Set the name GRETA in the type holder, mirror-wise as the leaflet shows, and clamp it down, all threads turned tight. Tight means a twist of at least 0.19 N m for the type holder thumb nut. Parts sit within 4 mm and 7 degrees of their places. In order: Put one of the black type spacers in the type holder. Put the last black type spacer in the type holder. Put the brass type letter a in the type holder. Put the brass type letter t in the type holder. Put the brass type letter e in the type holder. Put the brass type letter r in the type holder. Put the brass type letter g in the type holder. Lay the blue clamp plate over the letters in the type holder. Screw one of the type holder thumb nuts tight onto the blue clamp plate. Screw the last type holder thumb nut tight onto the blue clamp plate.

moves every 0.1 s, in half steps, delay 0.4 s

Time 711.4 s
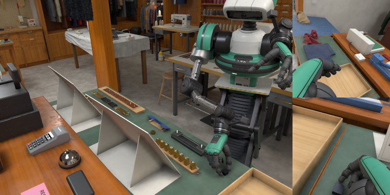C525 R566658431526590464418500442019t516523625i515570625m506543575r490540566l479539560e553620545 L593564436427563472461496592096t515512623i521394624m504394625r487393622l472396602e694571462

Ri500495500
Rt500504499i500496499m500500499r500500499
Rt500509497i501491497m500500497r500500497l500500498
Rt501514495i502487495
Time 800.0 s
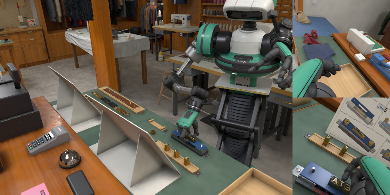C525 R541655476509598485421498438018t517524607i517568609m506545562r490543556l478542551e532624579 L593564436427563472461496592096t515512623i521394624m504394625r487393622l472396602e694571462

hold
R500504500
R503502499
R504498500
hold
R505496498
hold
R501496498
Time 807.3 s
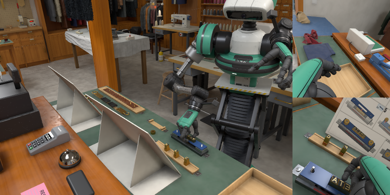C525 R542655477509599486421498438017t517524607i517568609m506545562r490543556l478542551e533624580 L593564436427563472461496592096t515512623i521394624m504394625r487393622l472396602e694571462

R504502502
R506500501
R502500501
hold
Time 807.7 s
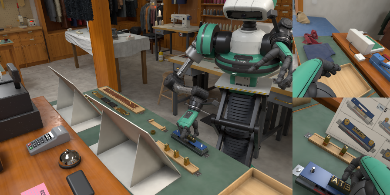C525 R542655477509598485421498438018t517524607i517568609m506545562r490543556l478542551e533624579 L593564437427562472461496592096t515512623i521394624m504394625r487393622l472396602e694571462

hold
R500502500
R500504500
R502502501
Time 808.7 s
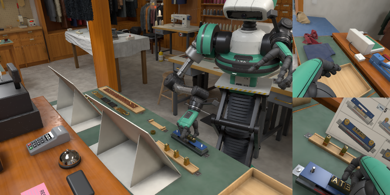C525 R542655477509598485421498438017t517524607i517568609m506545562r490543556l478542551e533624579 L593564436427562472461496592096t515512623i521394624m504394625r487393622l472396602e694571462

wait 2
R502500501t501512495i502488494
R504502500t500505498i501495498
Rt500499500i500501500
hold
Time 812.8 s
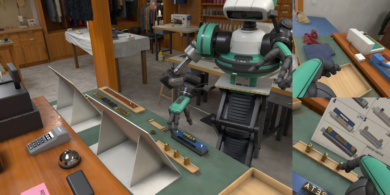C525 R532640484509599486421498438091t515494624i523599626m506600626r490540566l479539559e527620584 L593564436427562472461496592096t515512623i521394624m504394625r487393622l472396602e694571462

R411502566505492504500t500507500i500488500m500488500
R411504566505492504500t500511500i500490500m500495500
R411502566505492503500t500511500i500495500m500494500
R411504566505492503500t500510500i500497500
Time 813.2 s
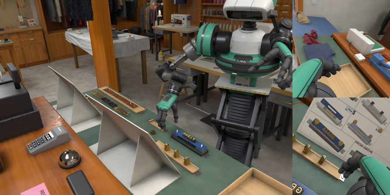C525 R518641494508599489425498434066t515504625i523586625m506585626r490540566l479539559e520612598 L593564436427562472461496592096t515512623i521394624m504394625r487393622l472396602e694571462

R411504566505492504500t500501500i500497500e486404553
R415502561505492504500t500508499i500494499m500494498r500500498l500500499
R426500553505494504500t500504500i500499500m500500499r500500501l500500501e490408526
R436500547505494504500t500507499i500499499m500498499r500501500l501500500e501458521
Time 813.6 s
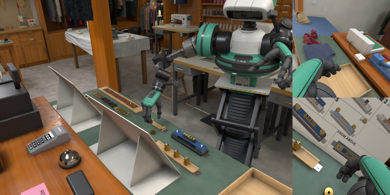C525 R500641507506600493429499429045t515514625i523573626m506575626r490540566l479539559e516599613 L593564436427562472461496592096t515512623i521394624m504394625r487393622l472396602e694571462

R434502550505494504500t500501500i500503500m500503501r500500501l500500501e515508525
R423506563505494503500t500499500
R421514562505494503500
R432530554505494503500
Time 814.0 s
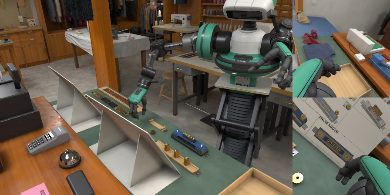C525 R484642518504600496433499426034t515520624i523569625m506569625r490540565l479539559e514580622 L593564437427562472461496592096t515512623i521394624m504394625r487393622l472396602e694571462

R452540535503494504500
R476544517
R493532505e495492496
R499516502e495492496
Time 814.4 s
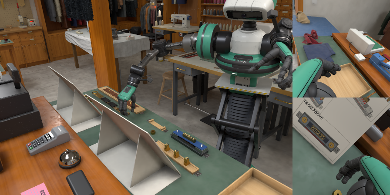C525 R468643530501600499437500422035t515522624i523572625m506572625r490540566l479539560e517583626 L593564436427562472461496592096t515512623i521394624m504394625r487393622l472396602e694571462

Re498496499
hold
hold
hold
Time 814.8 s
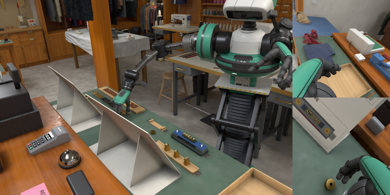C525 R462650534500600500439500421035t515522624i523572625m506572625r490540566l478539560e516583626 L593564436427563472461496592096t515512623i521394624m504394625r487393622l472396602e694571462

R501500494
R501502489
R502502487
R502504487
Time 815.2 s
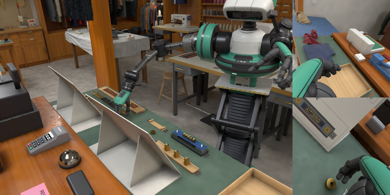C525 R461651535500600500439500421035t515522624i523572625m506572625r490540566l478539560e516583626 L593564436427563472461496592096t515512623i521394624m504394625r487393622l472396602e694571462

R503504488
R503504490
R503506490
R502508492
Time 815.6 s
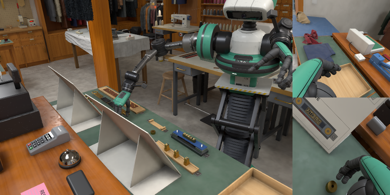C525 R462652533500600500439500421035t515522624i523572625m506572625r490540566l478539560e515581624 L593564436427563472461496592096t515512623i521394624m504394625r487393622l472396602e694571462

R502512496
R501512498
R500512500
R500512500
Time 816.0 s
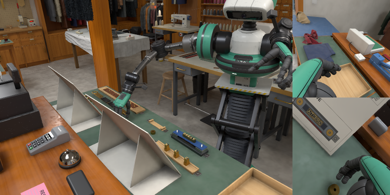C525 R462653531500600500439500421035t515522624i523572625m506572625r490540566l478539560e515583623 L593564436427563472461496592096t515512623i521394624m504394625r487393622l472396602e694571462

R500510500
R500510500
R500512500
R500512500
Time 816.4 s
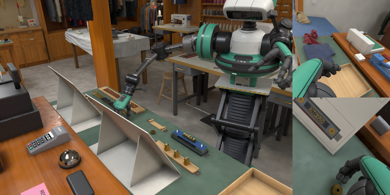C525 R462656531500600500439500421035t515522624i523572625m506572625r490540566l478539560e515586622 L593564436427563472461496592096t515512623i521394624m504394625r487393622l472396602e694571462

R500500500
Rt500501500
hold
hold
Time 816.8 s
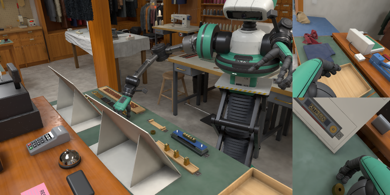C525 R462657530500600500439500421036t515521624i523572625m506572625r490540566l478539560e516588622 L593564436427562472461496592096t515512623i521394624m504394625r487393622l472396602e694571462

hold
hold
R498498504500502500500t500502500i500499500m500498500
R497498505t500505500i500496500m500495500
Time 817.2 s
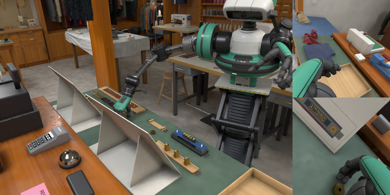C525 R462657530500600500439500421036t515521624i523572625m506572625r490540566l478539560e516588622 L593564436427563472461496592096t515512623i521394624m504394625r487393622l472396602e694571462

Rm500495500
Rt500504500i500496500m500495500
Rt500504500i500496500m500495500
Rt500504500m500495500
Rt500504500i500496500m500495500
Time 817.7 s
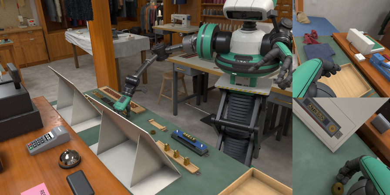C525 R462657531500600500438500421030t515524624i523569625m506569625r490540566l478539560e516588622 L593564436427563472461496592096t515512623i521394624m504394625r487393622l472396602e694571462

Rt500501500i500496500m500495500
Rt500499500m500500499
R500500500t500504499i500499500m500498499
Rt501513497i500498499m500495498r500500498l500500498
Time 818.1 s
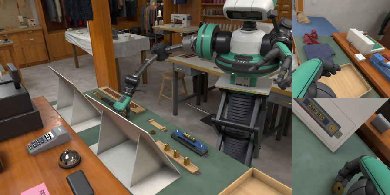C525 R462657531500600500438500421020t515529624i523565625m506563626r490540566l478539560e516588622 L593564436427563472461496592096t515512623i521394624m504394625r487393622l472396602e694571462

Rt501519495i499495498m499492497r500500497l501500497
Rt501514496i499495498m499494497r500500497
R500496500i499494498m500493497r500500497l501501497
R500482500500498500500r500500497
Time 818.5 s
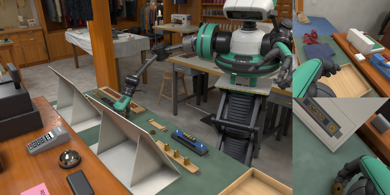C525 R462657531500600500438500421019t515528624i524563625m506562625r490540566l478539560e516588622 L593564436427563472461496592096t515512623i521394624m504394625r487393622l472396602e694571462

R500462500r500500497l500500498
R508440493500498500500r500500497l500500498e494458508
R524430483500498500500e498474508
R549440462500496500500r500501497l500501498e496488498
